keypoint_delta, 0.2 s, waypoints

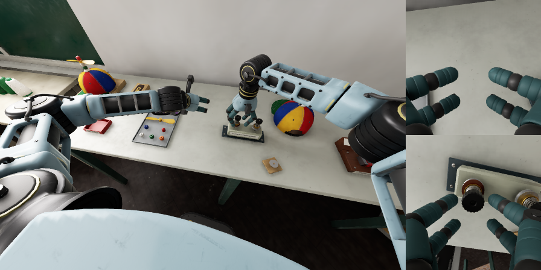R 152 431 382, 0 100 0, 100 0 2, 36, tips 19 -26 131, 19 26 131, -19 26 131, -19 -26 131. L -28 407 468, 30 65 70, 92 0 -39, 30, tips 19 23 109, 19 -23 109, -19 -23 109, -19 23 109. Base. Head 17 54. Camera 541, 0 81 58, 100 0 0

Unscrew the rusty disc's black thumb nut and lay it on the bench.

R488500504508499536494499462t500500500i500500500m500500500r500500500 L500500500504500498496500502t500500500i500500500m500500500r500500500 B500500500 E500499
